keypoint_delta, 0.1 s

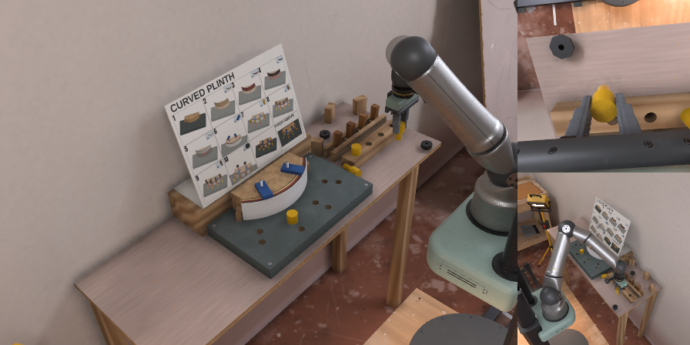R 363 1022 1459, 0 100 1, -70 0 -71, 28. Base. Camera 1958, -5 63 78, 100 7 0

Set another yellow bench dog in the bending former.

R457490459479501479519501520 B500500500
